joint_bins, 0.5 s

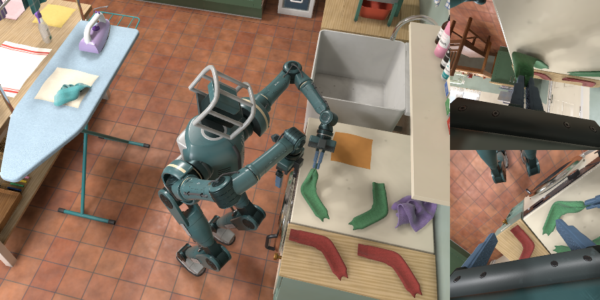R joints 132 8 -92 86 -49 97 -101, 350 35 1105, 0 0 -100, 0 100 0, 110. L joints 33 96 -34 123 138 -50 119, 380 249 946, 27 -77 -58, 95 32 2, 5. Torso joints 283. Base. Camera 739 -856 2458, -37 49 -79, 79 61 0

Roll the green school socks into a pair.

128 128 128 128 128 128 128 255 196 51 150 102 71 54 177 13 128 128 128 128
